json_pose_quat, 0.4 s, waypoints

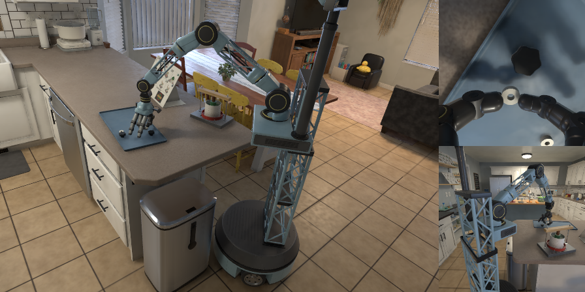R 815 -8 33, 3 5 -100, 24 97 5, 18, tips 0 -23 158, 30 109 169, 0 18 160, -30 109 168. Base. Camera 248 1515 923, 6 -85 -52, -99 -13 10
{"arm": {"position": [0.815, -0.008, 0.033], "rotation": [0.010, 0.122, 0.992, 0.026], "gripper": 0.018, "thumb": [0.000, -0.023, 0.158], "index": [0.030, 0.109, 0.169], "middle": [0.000, 0.018, 0.160], "ring": [-0.030, 0.109, 0.168]}, "base": [0.000, 0.000, 0.000]}

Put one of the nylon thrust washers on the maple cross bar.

{"arm": {"position": [0.765, -0.038, 0.103], "rotation": [0.010, 0.134, 0.991, 0.026], "gripper": 0.004, "thumb": [0.000, -0.021, 0.156], "index": [0.030, 0.106, 0.171], "middle": [0.000, 0.014, 0.158], "ring": [-0.030, 0.106, 0.171]}}
